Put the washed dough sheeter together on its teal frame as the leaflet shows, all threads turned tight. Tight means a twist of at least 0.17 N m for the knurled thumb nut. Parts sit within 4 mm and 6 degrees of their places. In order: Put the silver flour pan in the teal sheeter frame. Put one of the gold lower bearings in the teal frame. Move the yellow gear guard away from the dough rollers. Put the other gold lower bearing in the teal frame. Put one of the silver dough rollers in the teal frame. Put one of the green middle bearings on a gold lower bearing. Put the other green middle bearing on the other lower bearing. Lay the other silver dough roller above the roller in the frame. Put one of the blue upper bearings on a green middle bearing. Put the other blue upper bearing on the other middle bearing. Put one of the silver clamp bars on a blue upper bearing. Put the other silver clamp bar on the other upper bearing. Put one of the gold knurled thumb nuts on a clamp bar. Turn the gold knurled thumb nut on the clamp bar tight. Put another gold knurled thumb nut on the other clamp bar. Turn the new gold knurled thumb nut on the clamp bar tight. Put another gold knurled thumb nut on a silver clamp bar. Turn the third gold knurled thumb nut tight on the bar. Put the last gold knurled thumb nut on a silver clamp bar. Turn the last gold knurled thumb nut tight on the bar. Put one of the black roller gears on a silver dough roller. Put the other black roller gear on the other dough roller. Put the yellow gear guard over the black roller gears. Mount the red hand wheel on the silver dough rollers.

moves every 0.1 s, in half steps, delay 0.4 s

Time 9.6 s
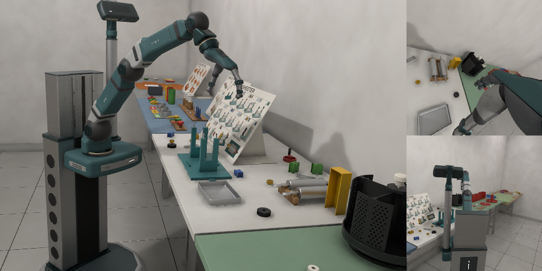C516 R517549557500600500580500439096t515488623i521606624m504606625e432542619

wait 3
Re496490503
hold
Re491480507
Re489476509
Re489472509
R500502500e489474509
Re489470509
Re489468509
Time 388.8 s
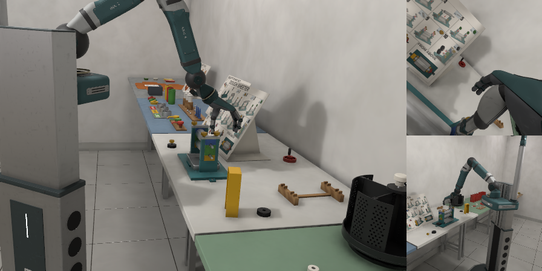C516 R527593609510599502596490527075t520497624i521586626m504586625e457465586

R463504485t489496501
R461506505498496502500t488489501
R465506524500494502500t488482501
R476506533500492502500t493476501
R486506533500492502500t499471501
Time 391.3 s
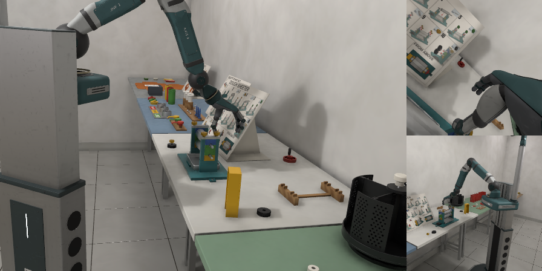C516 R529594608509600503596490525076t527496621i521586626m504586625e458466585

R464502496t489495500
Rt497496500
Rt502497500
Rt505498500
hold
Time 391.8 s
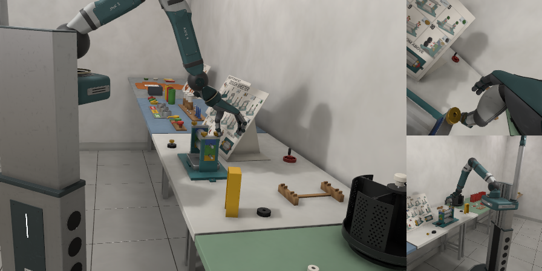C516 R525594600510599502597490520060t514511624i521586626m504586625e457464582

hold
hold
R492500517500496500500
R486498533500494500500
R491498539500492500500
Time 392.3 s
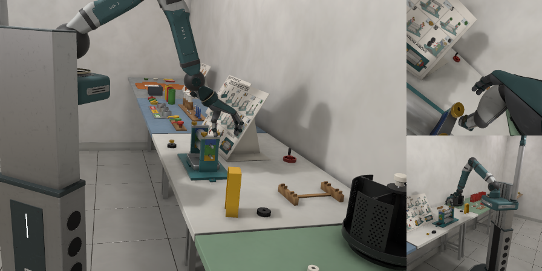C516 R525594600510599502597489521064t515507624i521586626m504586625e457464582

R504500537500494500500
R521500527t506505501
R535500514t504507501
R539500497500502500500t501509501
R533500480500506500500t498510501
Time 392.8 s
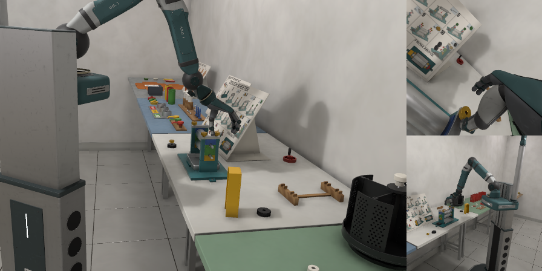C516 R523594606510599502596490525069t512502624i521586626m504586625e456464586

R514500469500506498500t494508500
R492500467500506498500t492503500
R475500475t492499499
R465502488t493494500
R465504504500496502500t496490500
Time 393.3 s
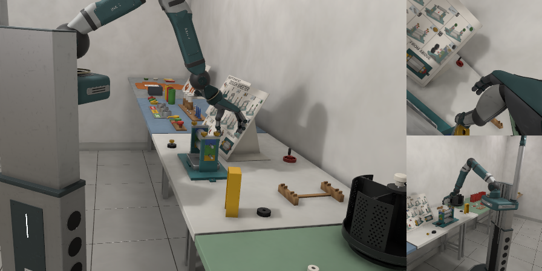C516 R530594606510599503597490523060t522511625i521586626m504586625e458466584

R471504521500494502500t501487500
R486502531500494500500t505487500
R502500534500494500500t509491500
R521500529500496500500t512498501
R536500516t511503501
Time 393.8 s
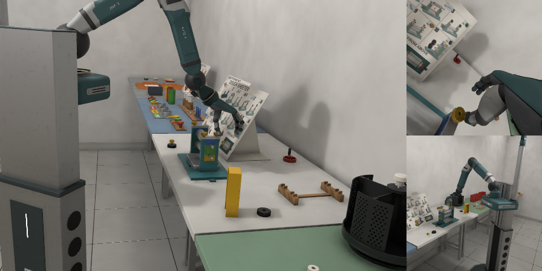C516 R524593603510599502597490522057t506514624i521586626m504586625e456464584

R541502497500504500500t506507501
R537500478500506500500t501508500
R518500464500508498500t497509500
R497500457500508498500t495506500
R474502465t493500500
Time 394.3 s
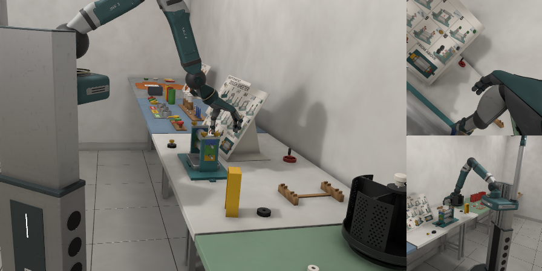C516 R527594609510599503596490526072t520499624i521586626m504586625e458466586

R458502483t491496500
R459504509500496500500t492492500
R470502531500492500500t496491500
R487500539500492500500t502491500
R504500537500494500500t507495501
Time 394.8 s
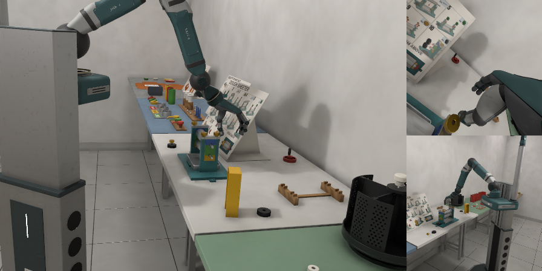C516 R528593601511599502597489520054t518517624i521586626m504586625e457464582

R521500529500496500500t510500501
R538500517t510504501
R543500497500504500500t506509501
R539500479500506500500t500510501
R520498464500508498500t496511501
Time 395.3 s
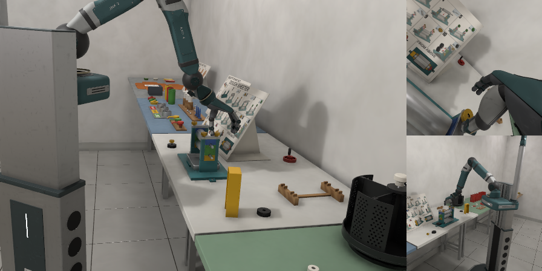C516 R523594608510599502596490526072t508499623i521586626m504586625e457465586

R499498458500508498500t490509500
R474500467
R458500485t493498499
R460502511500496500500t496495500
R474502531500492500500t498494500
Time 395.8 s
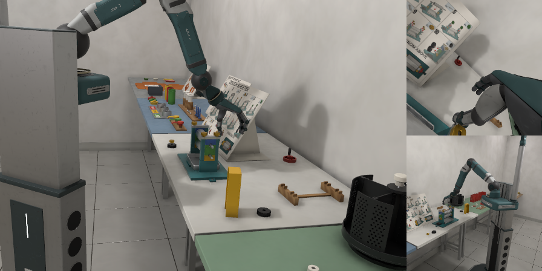C516 R531594604510599503597490521059t523512625i521586626m504586625e458466583

R491502537500492500500t503493501
R504500537500494500500t508496501
R520500531
R536500520t515505502
R544498501502504498500t515511501
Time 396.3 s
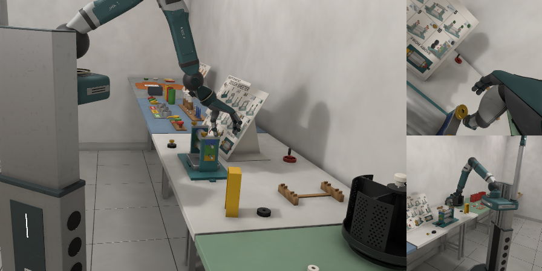C516 R523594604510599502596489524063t505508623i521586626m504586625e456464585

R549496482502508498500t513517501
R529498461500508500500t502517500
R499498456500508500500t498509500
R474498465t495502500
R460500481t494497501
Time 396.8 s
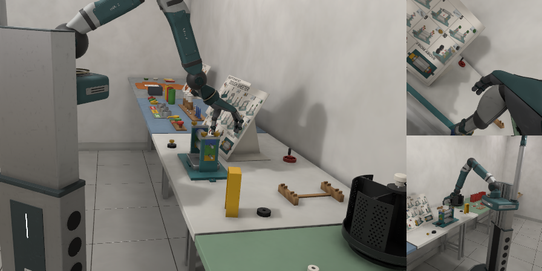C516 R528594609510599503596490525070t522501624i521586626m504586625e458466585

R469504490t492490501
R484504498t495485501
R492504501t497483500
Rt498489500
Rt500496500
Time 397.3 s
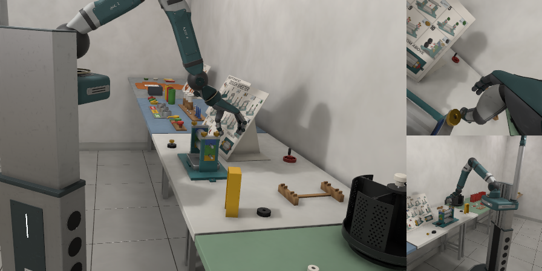C516 R526593600510599502597489520049t517522623i521586626m504586625e457464582

Rt502501500
R500498502t502504500
R492500517500496500500
R486500533500492500500
R491500537500492498500
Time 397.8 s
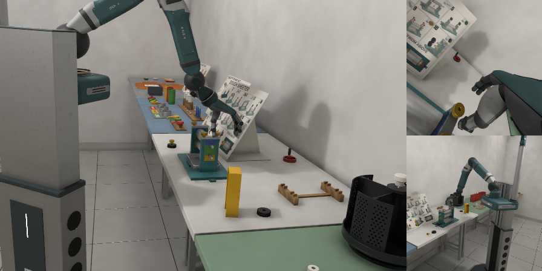C516 R525594600510599502597490520068t513503624i521586626m504586625e457464582

R504500537500494498500t504503501
R523500529500496500500t506506501
R536500516t505509501
R541500497500504500500t501510500
R535498478500506500500t498510500
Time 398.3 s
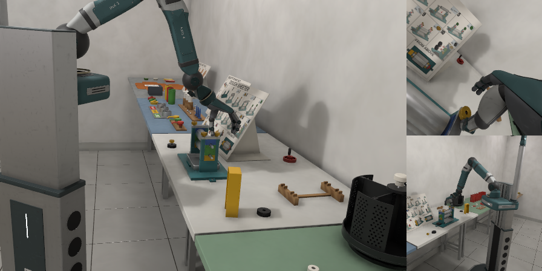C516 R523594606510599503596489525069t512502624i521586626m504586625e456464586

R516498464500508500500t495505500
R495500459500508498500t496500500
R476500469t498497500
R460500485t499495500
R459502503500498502500t500494500
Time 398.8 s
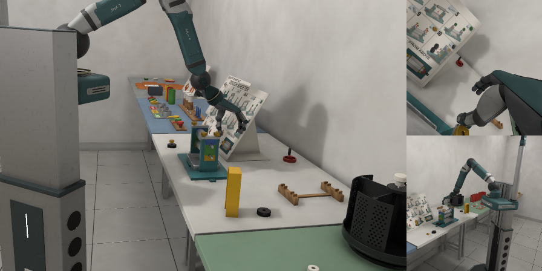C516 R531594606510600502597490523060t518511624i521586626m504586625e458466584

R466500518498494502500t501506500i500496500m500494501
R477500519492488499500t503511500i500490500m500488501
R487502510486482498500t502499500i500490499m500488500
R489502505484480498500i500488500m500488500
R490502503482480498500t503502500i500499500m500500499
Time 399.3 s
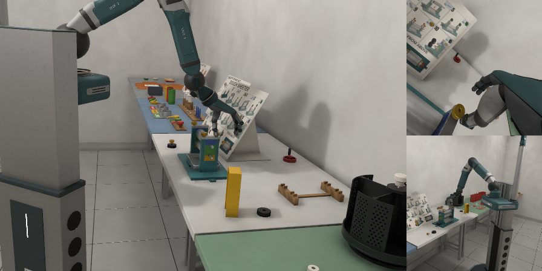C516 R523594602510599502597490522063t513509624i521586626m504586625e456463583

R490502503484480498500t502515498i500495499m500499499
R490502503484480498500t502527496i500489497m500496498
R492502501484482498500t502530493i500483496m500490498
R494500501486484498500t502524493
R496500503488484499500t502524492i500490497m500491498
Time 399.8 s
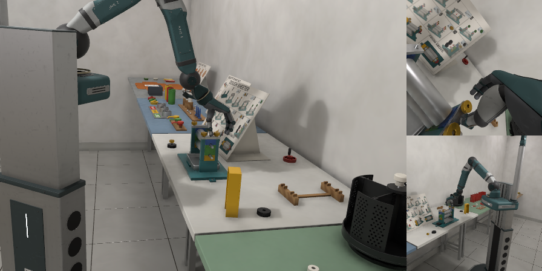C516 R519594603513599491591492540046t515512624i521574626m504573625e455462585

R497500506488486499500t503521494i500490497m500494499
R497498506490488499500t503520494i500489497
R496498503492490499500t503523493i499486496m500495500
R498500504494492499500t503524492i499484495m500494499
R498500504i499482494m501493498
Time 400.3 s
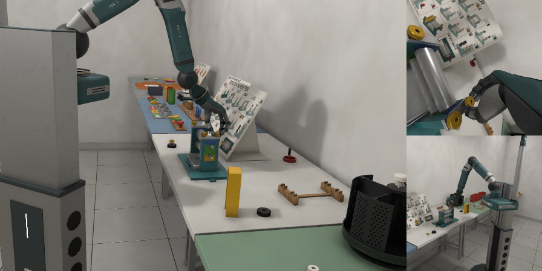C516 R516595603516597480583497555017t514530622i521562623m504562622e454462586

Rt504524491m501493498
Rt504525491
R498500502503506504500
R498500500507512507500
R500500500513520510500
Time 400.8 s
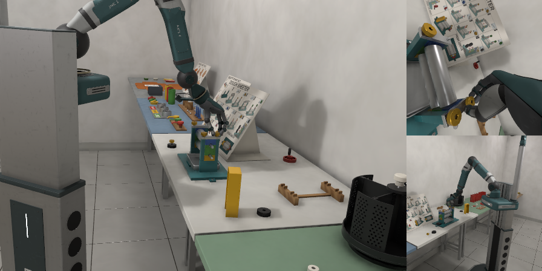C516 R516595603519595476579499561016t515530623i521562624m504560624e454462586

R500500500517526512500
R500500498519528510500
R500500498519528510500
R500500496519528508500t508526491m500492497
R500500496519530508500
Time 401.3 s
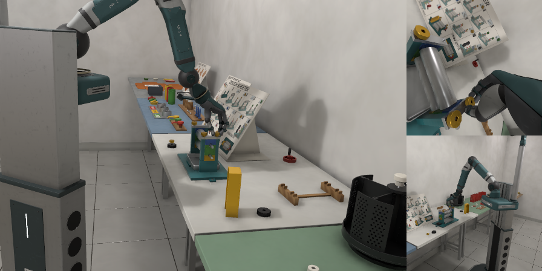C516 R516595603512598482585500552016t513530624i521561624m504560624e454461586

R498500496519530506500
R499500494519528506500
R499500494520528504500
R499500494520530502500
R499502494522530503500t507524491m501490496
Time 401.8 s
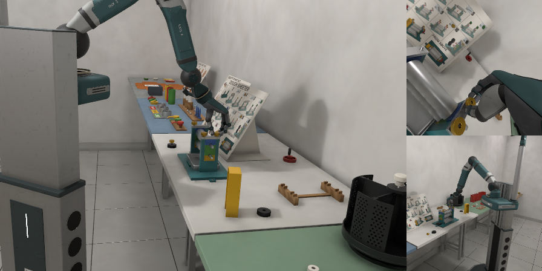C516 R516594604501600498596500528015t515531624i521560624m504561624e454461584

R499502494522530501500
R499500492522530501500
R499502492520528500500
R499502494514518500500
Rt510524491
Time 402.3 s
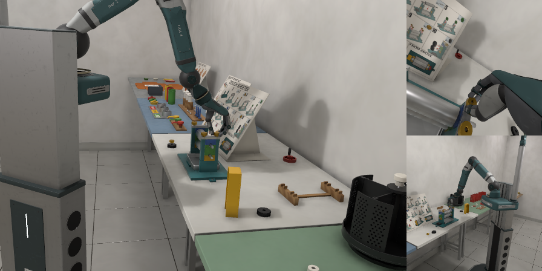C516 R516595604500599516600500502015t512532623i522560624m504562625e455462583

R498500496
hold
Rt507518494i498487495m501492497
Rt502506499i499496499m500497499
Rt500499500i500501500m500501500
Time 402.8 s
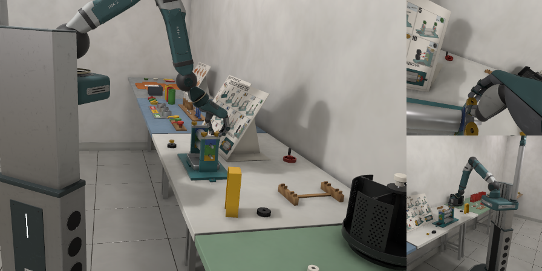C516 R516595603504596528599500486015t513532623i522561624m504562624e456462583

Rt500497500i500503500m500503500
Rt500495500i500505500m500505500
Rt501492500i499507500m500508500
Rt502494501i499508500m500506501
Rt502497500i499504500
R500500500498498500500
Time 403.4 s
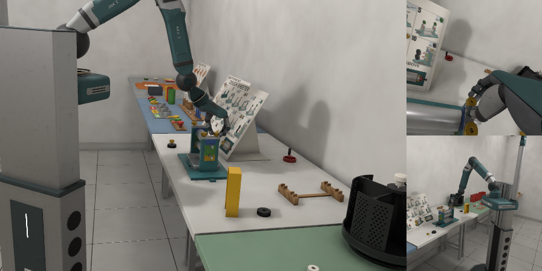C516 R516595603504596528599500486022t513528624i522565625m504565624e456462582

R502500502490488501500t501500500i500499500
R502500504484478502500
R502498504480474500500
R502498504480472500500
R500498504480474500500
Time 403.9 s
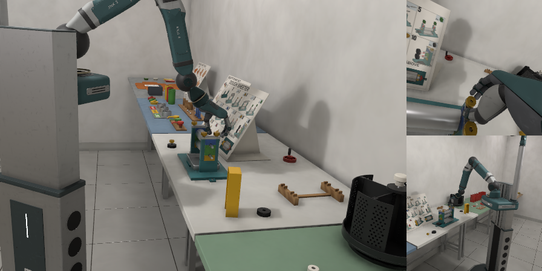C516 R516595603502597525599500490034t515523624i521571625m504571625e455462583

R500500504482474498500
R500500504482474496500
R500500504480472496500
R500500504480472496500
R498500504482474496500
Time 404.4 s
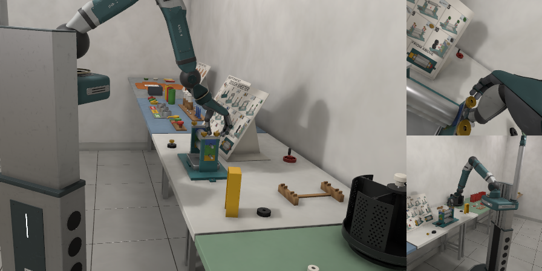C516 R516595603499600507599500515034t515522624i521571625m504571625e455461584

R498500504483474494500
R498500504483474492500t500505500i500496500m500495500
R498500504483474490500
R496502503483474490500i500496500m500495500
R498502502489484495500t500504500i500496500m500495500
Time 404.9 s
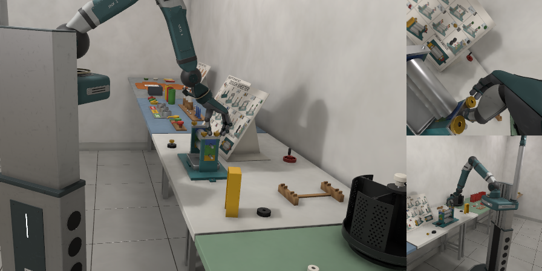C516 R516595603505599489592500540034t515522624i521571625m504571625e454461585

R500500500t500504500i500496500m500495500
R502498500504504502500t500504500i500496500m500495500
R502498500507512505500t500499500i500501500m500494500
R502500498513522508500t500505499i500497499m500498499
R502500496517528508500t502516495i499491497m501496497
